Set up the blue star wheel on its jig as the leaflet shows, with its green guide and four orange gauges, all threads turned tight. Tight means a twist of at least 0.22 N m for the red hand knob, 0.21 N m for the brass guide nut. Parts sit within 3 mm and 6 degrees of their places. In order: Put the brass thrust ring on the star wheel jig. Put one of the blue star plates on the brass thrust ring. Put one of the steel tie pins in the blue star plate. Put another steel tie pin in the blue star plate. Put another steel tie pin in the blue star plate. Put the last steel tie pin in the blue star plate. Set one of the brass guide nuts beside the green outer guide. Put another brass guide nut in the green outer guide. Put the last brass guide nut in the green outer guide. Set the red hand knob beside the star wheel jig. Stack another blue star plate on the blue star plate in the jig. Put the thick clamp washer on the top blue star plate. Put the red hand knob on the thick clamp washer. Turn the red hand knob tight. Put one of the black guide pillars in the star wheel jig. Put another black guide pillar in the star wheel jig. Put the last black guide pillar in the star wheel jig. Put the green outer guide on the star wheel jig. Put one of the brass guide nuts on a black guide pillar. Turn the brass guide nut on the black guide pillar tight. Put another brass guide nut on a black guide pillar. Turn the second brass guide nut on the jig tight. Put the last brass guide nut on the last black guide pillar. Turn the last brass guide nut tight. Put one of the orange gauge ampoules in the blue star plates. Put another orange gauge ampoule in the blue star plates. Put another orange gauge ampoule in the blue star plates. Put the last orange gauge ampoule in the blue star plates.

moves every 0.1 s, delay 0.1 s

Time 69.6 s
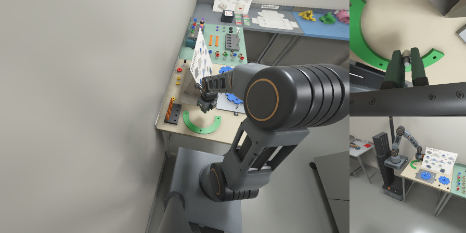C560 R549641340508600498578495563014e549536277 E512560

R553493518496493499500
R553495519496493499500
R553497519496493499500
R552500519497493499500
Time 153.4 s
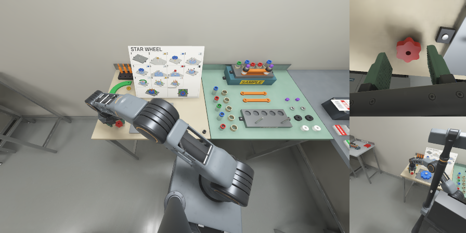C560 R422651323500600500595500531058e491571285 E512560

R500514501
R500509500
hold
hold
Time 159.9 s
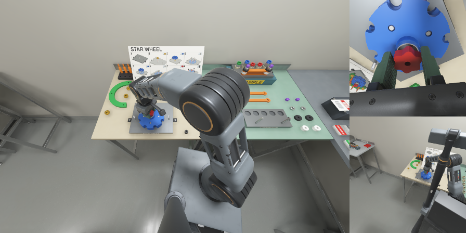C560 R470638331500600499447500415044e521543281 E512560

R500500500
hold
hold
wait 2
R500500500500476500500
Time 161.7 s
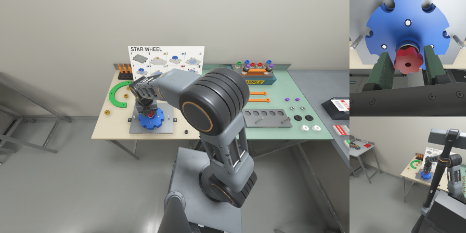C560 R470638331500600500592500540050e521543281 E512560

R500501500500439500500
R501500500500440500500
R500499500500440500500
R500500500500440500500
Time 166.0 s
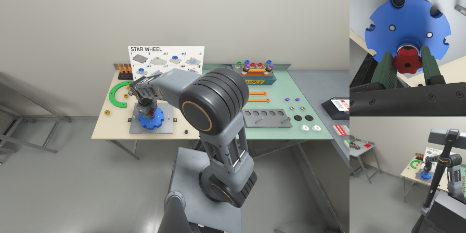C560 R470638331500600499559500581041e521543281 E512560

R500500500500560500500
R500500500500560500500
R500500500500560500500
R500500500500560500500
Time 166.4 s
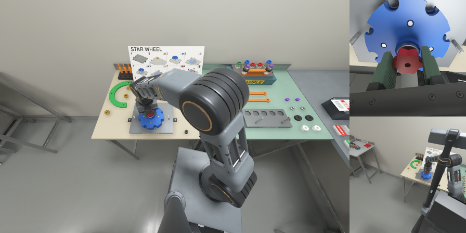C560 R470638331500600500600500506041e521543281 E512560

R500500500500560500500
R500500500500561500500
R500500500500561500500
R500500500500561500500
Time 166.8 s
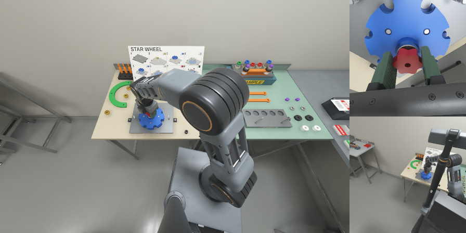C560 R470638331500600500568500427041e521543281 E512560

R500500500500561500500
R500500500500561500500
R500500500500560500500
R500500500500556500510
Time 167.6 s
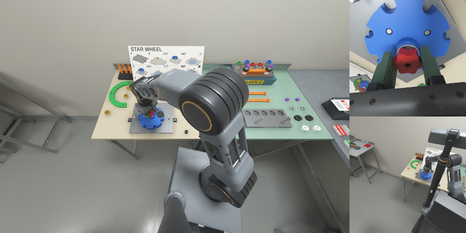C560 R470638331500600500446500416049e521543281 E512560

hold
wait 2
R500500500500475500500
R500500500500451500500
R500500500500441500500
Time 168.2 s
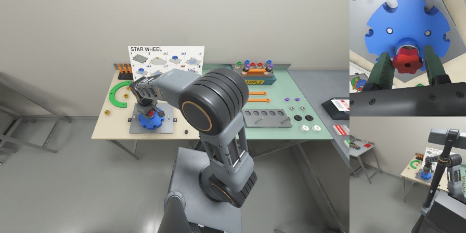C560 R470638331500600500467500406050e521543281 E512560

R500500500500440500500
R500500500500439500500
R500499500500440500500
R500499500500440500500
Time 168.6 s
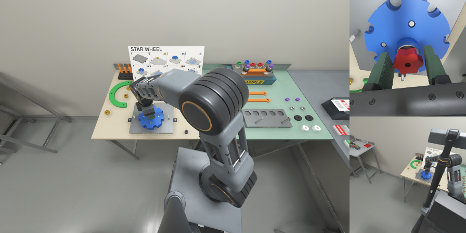C560 R470638331500600500542500409050e521543281 E512560

R500500500500439500500
R500500500500439500500
R500500500500439500500
R500499500500440500500
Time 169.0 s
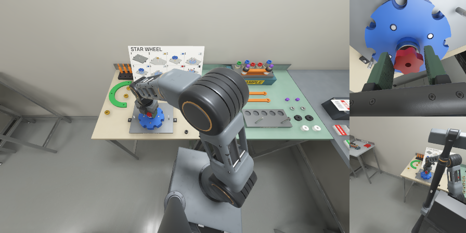C560 R470638331500600500597500475050e521543281 E512560

R501499500500439500500
R501500500500439500500
R500500500500440500500
R500500500500440500500
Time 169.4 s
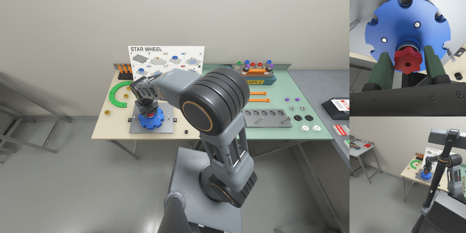C560 R470638331500600500573500568050e521543281 E512560

R500500500500440500500
R500500500500438500500
R500500500500439500500
R500500500501439500500
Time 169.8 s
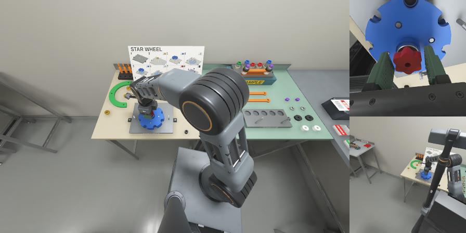C560 R470638331500600499505501600050e521543281 E512560

R500500500501439500500
R500500500500440500500
R500500500500440500500
R500500500500440500500
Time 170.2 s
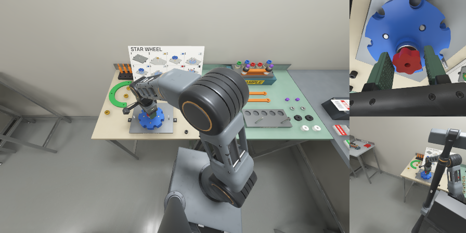C560 R470638331500600499419500558050e521543281 E512560

R500499499500439500500
R500500500500440500500
R501500500500444500460
R501500500500464500460
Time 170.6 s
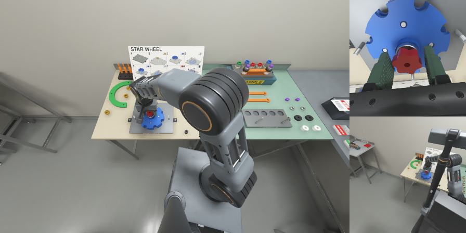C560 R470638331500600499403500475050e521543281 E512560

R500500500500486500460
hold
R500500500500500500460
R500500500500500500490
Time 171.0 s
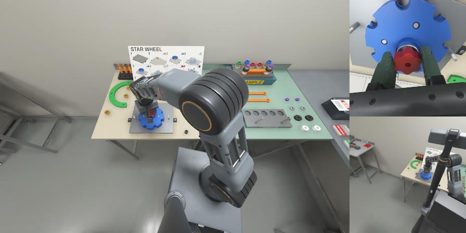C560 R470638331501600499411500454041e521543281 E512560

R500500500500500500490
R500500500500500500490
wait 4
R500500500500525500500
R500500500500550500500
R500500500500559500500
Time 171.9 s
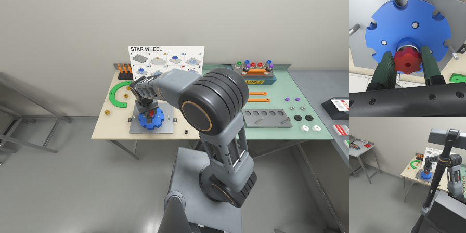C560 R470638331501600499403500476041e521543281 E512560

R500500500500561500500
R500500500500560500500
R500500500500560500500
R500500500500560500500
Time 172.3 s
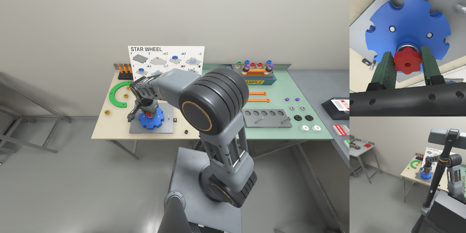C560 R470638331500600499414501551041e521543281 E512560

R500500500500561500500
R500500500500562500500
R500500500500560500500
R500500500500560500500
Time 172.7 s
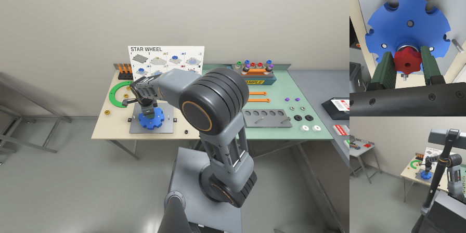C560 R470638331500600499485501599041e521543281 E512560

R500500500500561500500
R500500500500561500500
R500500499500561500500
R500500499500560500500
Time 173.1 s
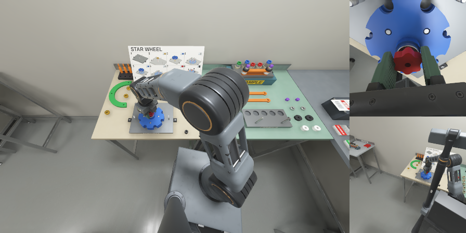C560 R470638331500600500575500566041e521543281 E512560

R500500499500560500500
R500500499500560500500
R500500499500561500500
R500500499500561500500
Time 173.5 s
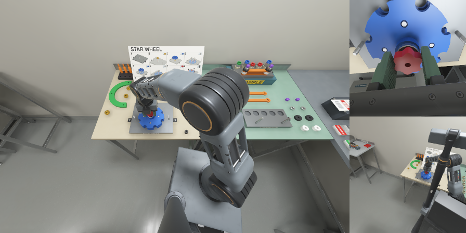C560 R470638331500600500600500495041e521543281 E512560

R500500499500560500500
R500500499500560500500
R500500500500561500500
R500500500500560500500
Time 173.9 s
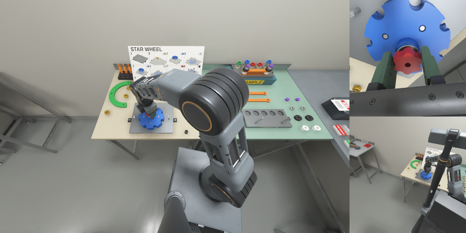C560 R470638331501600500559500419041e521543281 E512560

R500500500500560500500
R499500500500560500500
R499500500500557500510
R499500500500536500509
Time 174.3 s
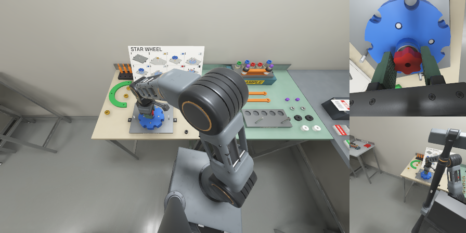C560 R470638331501600500475500403041e521544281 E512560

R499500500500514500500
hold
hold
hold
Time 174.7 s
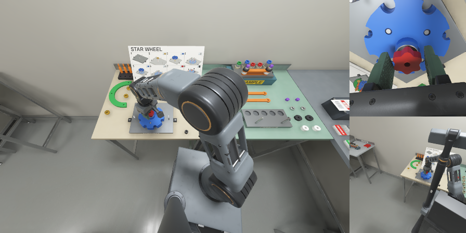C560 R470638331501600499445500416050e520544281 E512560

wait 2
R501499500500475500500
R501499500500451500500
R500500500500440500500
R500500500500440500500
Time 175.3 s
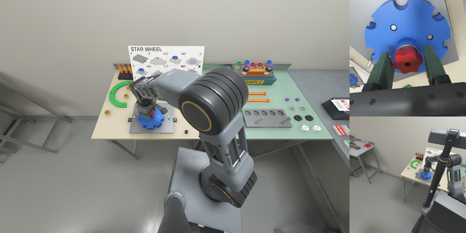C560 R470638331501600500488500401050e521543281 E512560

R500500500500440500500
R500499500500439500500
R500500500500440500500
R500500500500440500500
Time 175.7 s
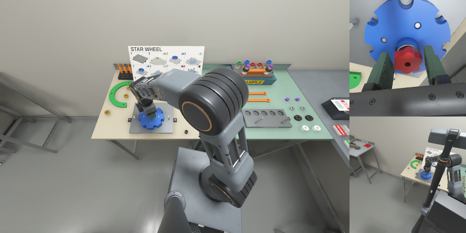C560 R470638331501600500561500421050e521543281 E512560

R500500500499440500500
R500499500499439500500
R500499500500440500500
R501499500500440500500
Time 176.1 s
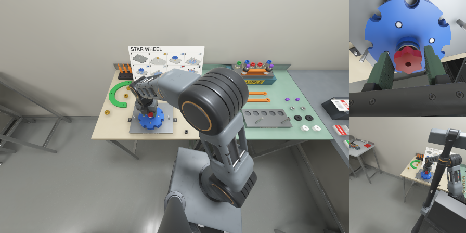C560 R470638331500600499600500497050e521543281 E512560

R500500500500439500500
R500500500500440500500
R500500500500440500500
R500500500500439500500
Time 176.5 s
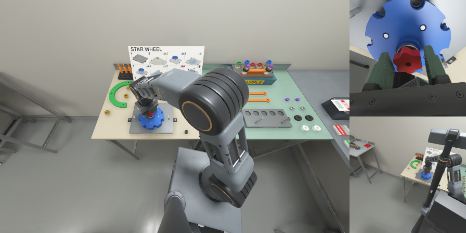C560 R470638331500600500557500582050e521543281 E512560

R500500500500439500500
R500500500500440500500
R500500500500439500500
R500500500500440500500
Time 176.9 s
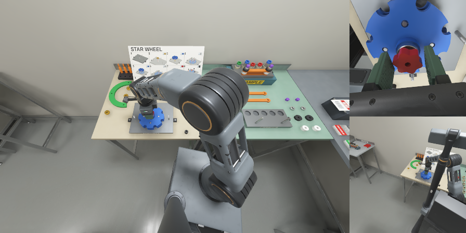C560 R470638331500600500472501596050e521543281 E512560

R501500500500439500500
R501500500500439500500
R500500500500439500500
R500500500500440500500
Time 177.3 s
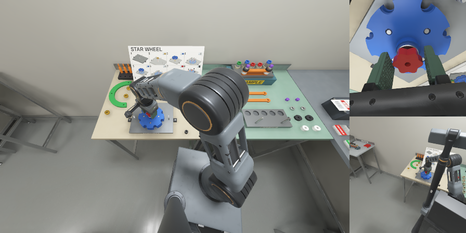C560 R470638331500600499408501539050e521543281 E512560

R500500500500441500500
R500500500500443500460
R500500500500464500460
R500500500500486500460
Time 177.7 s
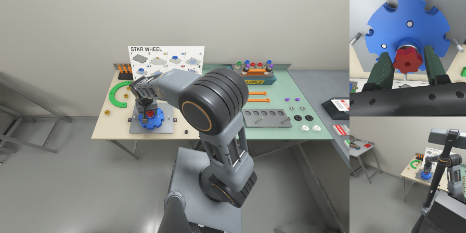C560 R470638331501600500409500459049e521543281 E512560

R500499500500498500460
R500499500500500501490
R500499500500501501490
R500499500500501500490
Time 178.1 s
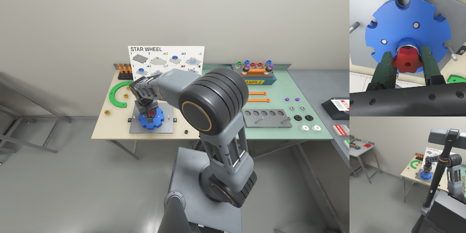C560 R470638331501600500411500454041e521543281 E512560

R500499500500500500500
hold
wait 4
R500500500500525500500
R500500500500549500500
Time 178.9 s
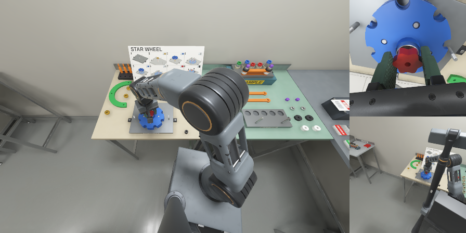C560 R470638331501600500409500458041e521543281 E512560

R500500500500559500500
R500500500500561500500
R500500500500561500500
R500500500500561500500
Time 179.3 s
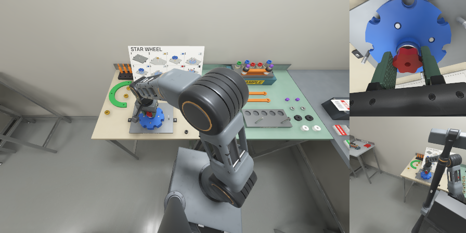C560 R470638331500600500409501541041e521543281 E512560

R500500500500560500500
R500500500500561500500
R500500500500561500500
R500500500500560500500
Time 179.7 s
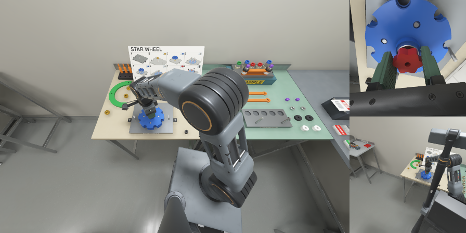C560 R470638331500600499464501593041e521543281 E512560

R500500500500561500500
R500500500500561500500
R500500500500560500500
R500500500500560500500
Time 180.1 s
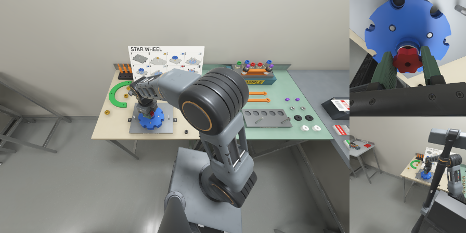C560 R470638331500600499559500581041e521543281 E512560

R500500500500560500500
R500500500500560500500
R500500500500561500500
R500500500500560500500
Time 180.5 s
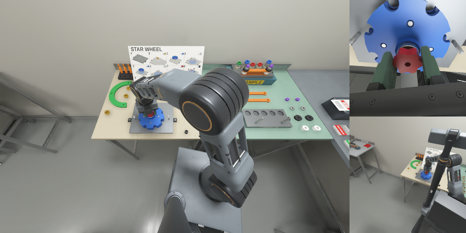C560 R470638331500600500599500517041e521543281 E512560

R500500500500560500500
R500500500500560500500
R500500500500561500500
R500500500500560500500
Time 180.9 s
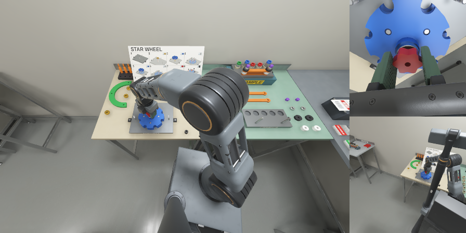C560 R470638331500600500568500426041e521543281 E512560

R500500500500560500500
R500500500500561500500
R500500500500561500500
R500500500500556500510
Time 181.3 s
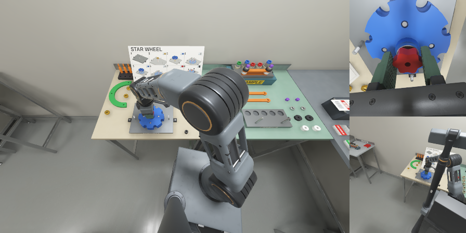C560 R470638331500600500486500401041e521543281 E512560

R500499500500536500509
hold
hold
hold
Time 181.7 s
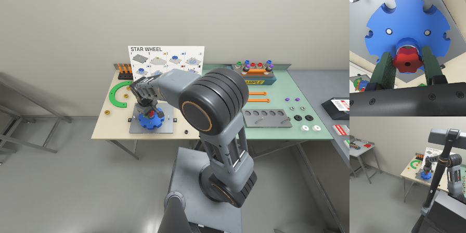C560 R470638331500600500446500416049e521543281 E512560

R500500500500500500500
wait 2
R500500500500476500500
R500500500500451500500
R500500500500441500500
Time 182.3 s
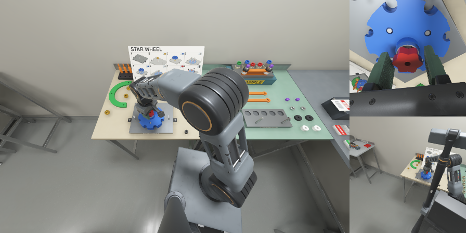C560 R470638331500600500466500406050e521543281 E512560

R500500500500440500500
R500500500500440500500
R500500500500440500500
R500500500500440500500
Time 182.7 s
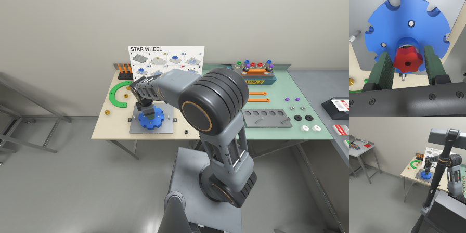C560 R470638331500600500540500409050e521543281 E512560

R500499500500440500500
R501499500500440500500
R501500500500441500500
R500500500500440500500
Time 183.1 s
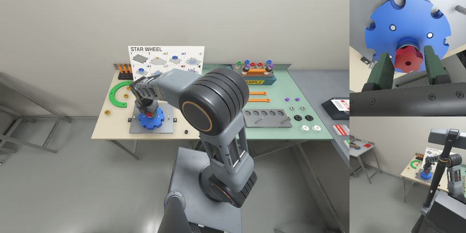C560 R470638331500600500599500483050e521543281 E512560

R500500500500441500500
R500500500500440500500
R500500500500441499500
R500500500500441499500
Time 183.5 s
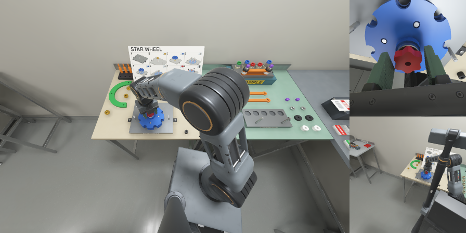C560 R470638331500600500576500565050e521543281 E512560

R500500500500441500500
R500500500500441501500
R500499500500441500500
R500499500500441500500
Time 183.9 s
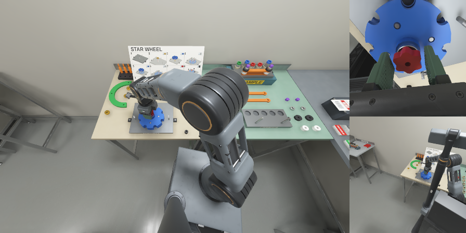C560 R470638331500600499500501600050e521543281 E512560

R500500500500440500500
R501500500500441500500
R500500500500441500500
R500500500500441500500
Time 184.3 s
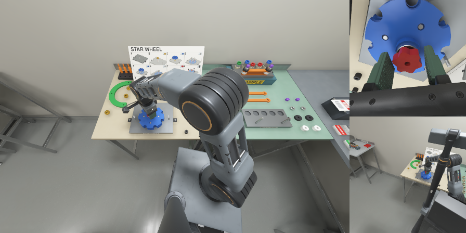C560 R470638331500600499430501572050e521543281 E512560

R500500500500444500460
R500500500500464500460
R500500500500487500460
hold
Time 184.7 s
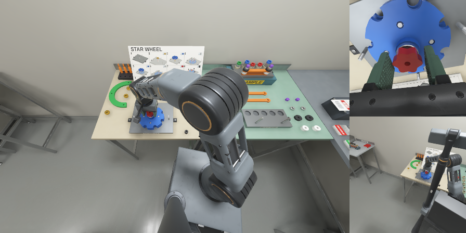C560 R470638331501600499400501507050e521544281 E512560

R500500500500500500460
R500500500500500501490
R500500500500500501490
R500500500500501500490
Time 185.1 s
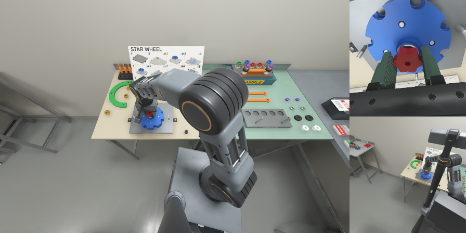C560 R470638331501600499400501505041e521543281 E512560

hold
hold
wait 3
R500500500500524500500
R500500500500549500500
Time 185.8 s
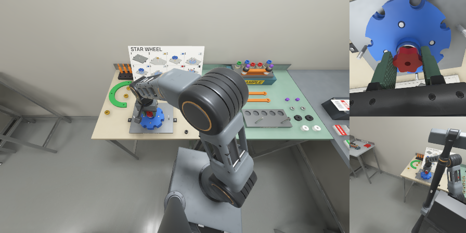C560 R470638331501600499402501518041e521543281 E512560

R500500500500559500500
R500500500500560500500
R500500500500560500500
R500500500500561500500
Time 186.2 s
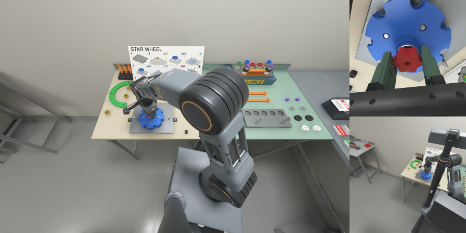C560 R470638331500600499451501587041e521543281 E512560

R500500500500560500500
R500500500500560500500
R500500500500561500500
R500500500500560500500
